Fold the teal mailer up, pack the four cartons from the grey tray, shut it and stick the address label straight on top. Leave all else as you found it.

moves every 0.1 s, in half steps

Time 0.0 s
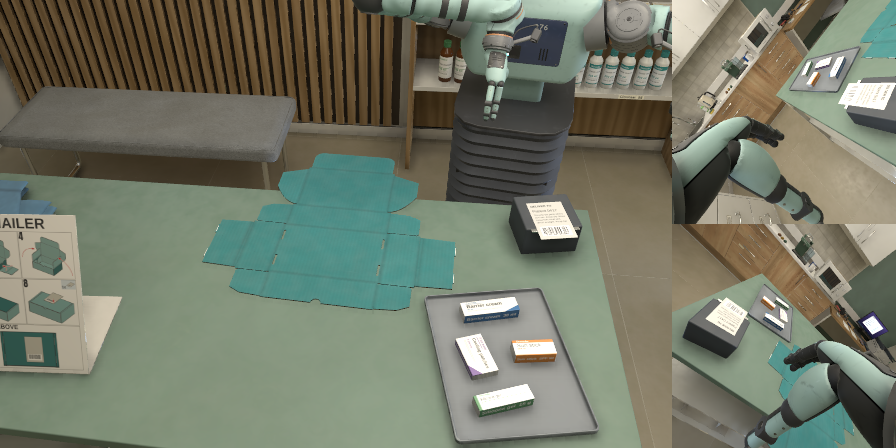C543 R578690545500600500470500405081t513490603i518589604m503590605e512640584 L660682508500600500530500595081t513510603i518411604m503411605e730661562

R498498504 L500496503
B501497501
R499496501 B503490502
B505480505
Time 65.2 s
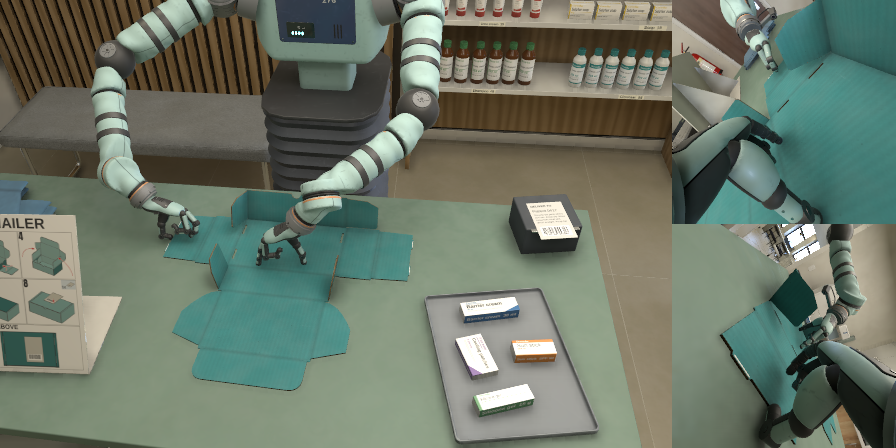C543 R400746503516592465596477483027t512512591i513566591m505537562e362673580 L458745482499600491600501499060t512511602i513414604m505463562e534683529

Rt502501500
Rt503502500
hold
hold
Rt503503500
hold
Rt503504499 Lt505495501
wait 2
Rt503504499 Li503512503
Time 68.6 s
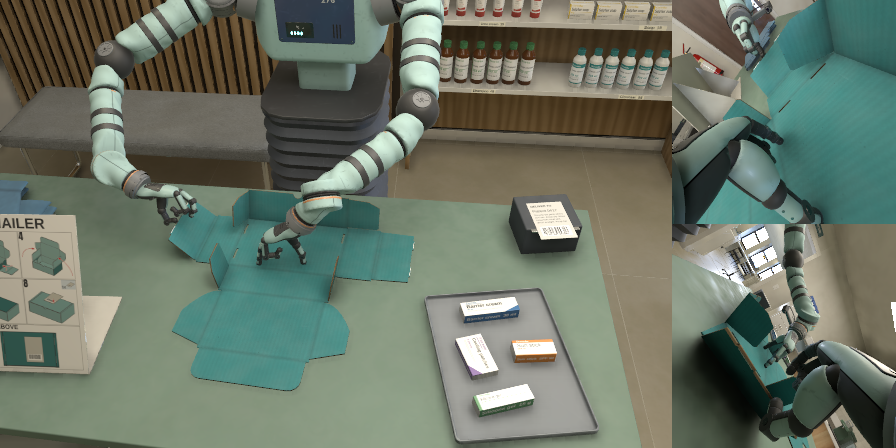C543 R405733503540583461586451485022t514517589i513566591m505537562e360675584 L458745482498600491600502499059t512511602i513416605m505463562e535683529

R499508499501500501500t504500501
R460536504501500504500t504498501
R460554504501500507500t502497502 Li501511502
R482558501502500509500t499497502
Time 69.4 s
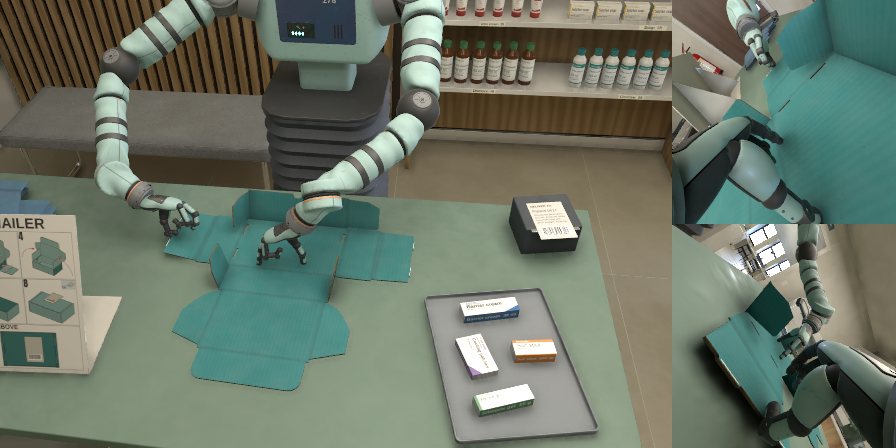C543 R404740502535586462589457484025t514513590i513566591m505537562e362677583 L458745482498600491600502499059t512511602i513415605m505463562e534683529

R533450494502500509500
R534446493502500509500
R540444490502500509500
R547444489502500509500
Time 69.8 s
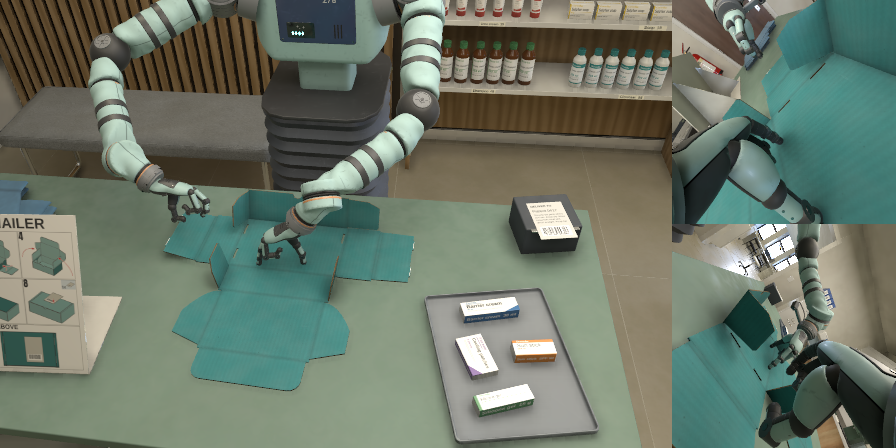C543 R412729501528589463592464484026t513513590i513566591m505537562e359668581 L458745482498600491600502499059t512511602i513415605m505463562e534683529

R557450488504500516500
R564458487506498524500
R574470486507498534500
R577484486508500541500 Li501511502
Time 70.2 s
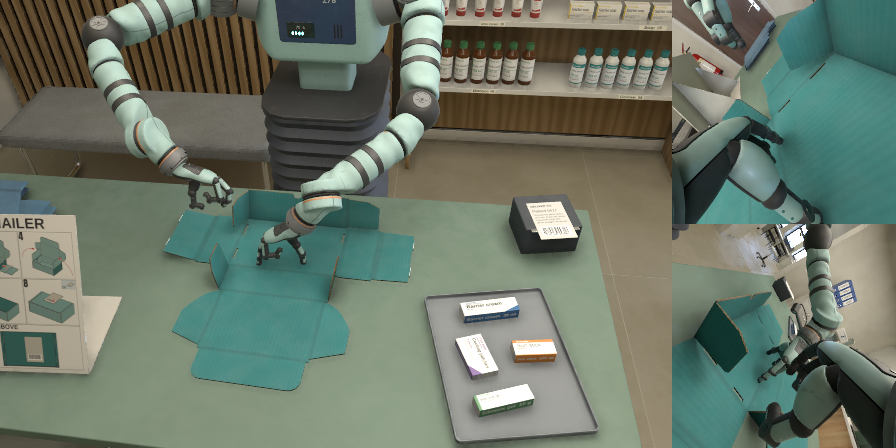C543 R426721499512593466597482484026t513513590i513566591m505537562e363652570 L458745482498600491600502499059t512511602i513415605m505463562e534683529

R577496486509500549500e599376401
R573506487512500554500e643376395 Le494508505
R561512487510500556500e666396412
R549514488509502551500
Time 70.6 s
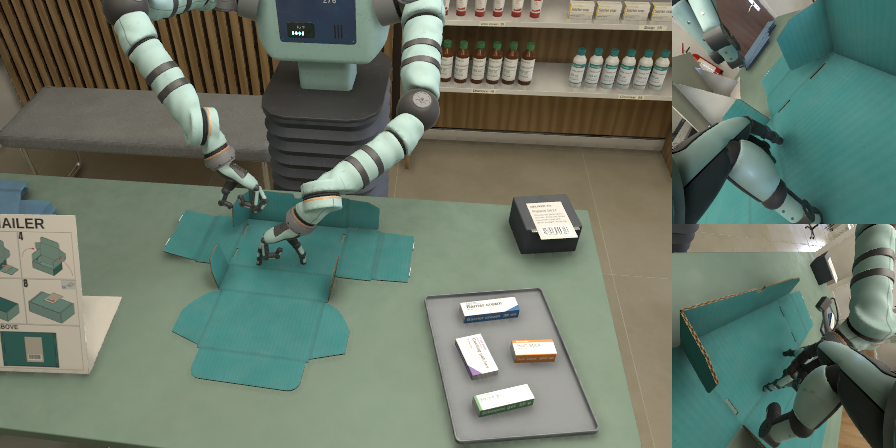C543 R439722497481594472597515484026t513513590i513566591m505537562e391628550 L458745482498600492600502499059t512511602i513415605m505463562e534683529

R530508491504502531500
hold
R500500500501500501500 Lt504496500
hold
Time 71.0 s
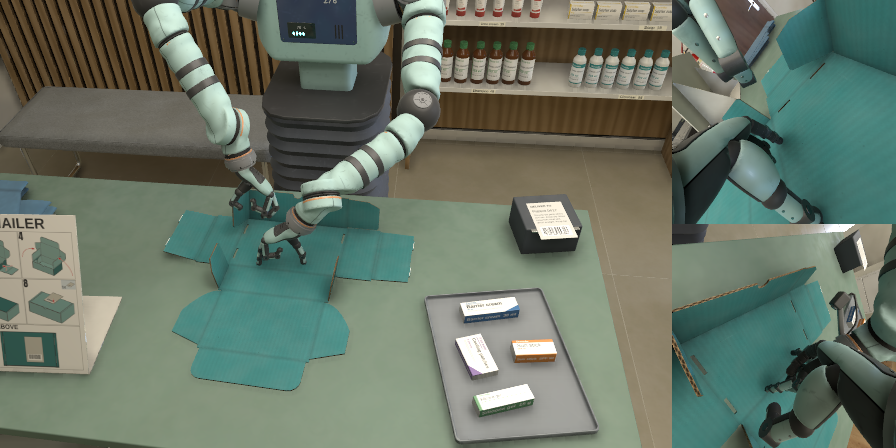C543 R443723496463589474593534484026t513513590i513566591m505537562e404623546 L458745482499600491600501499059t512510602i513415605m505463562e534682529

hold
hold
hold
R497500500 Lt505495501
